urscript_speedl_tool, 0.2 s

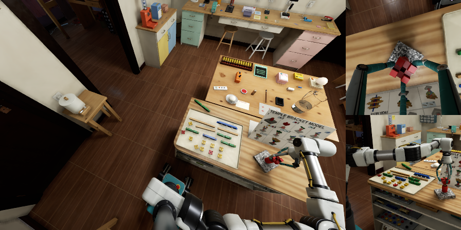R 735 879 122, 1 100 -5, -40 5 91, 59, tips 0 -34 199, 33 18 199, -32 18 199. Base. Camera 1005, -1 88 48, 100 1 0

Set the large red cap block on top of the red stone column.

speedl(in_tool([0.002, -0.003, 0.015, 0.05, -0.01, 0.00]), a=5)
rq_move(191)
set_thumb([0.000, 0.000, 0.000])
set_index([0.000, 0.000, 0.000])
set_middle([0.000, 0.000, 0.000])
set_base([0.000, 0.000, 0.00])
